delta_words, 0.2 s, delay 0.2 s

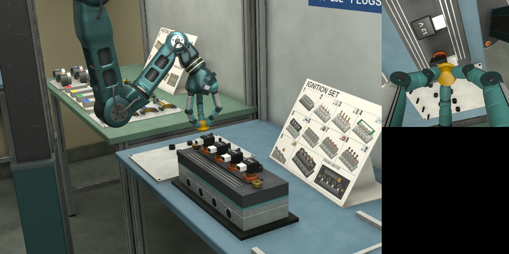R 7 505 1515, -1 100 0, -93 -1 36, 22, tips 0 -17 152, 17 10 152, -18 10 152. Base. Camera 715, -2 33 95, 100 6 0

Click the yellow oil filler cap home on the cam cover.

R right 84 up 3 near 81 tipnear 1 cw 4 tipright 1 close 15t500512494i484490492m516490492 B500500500
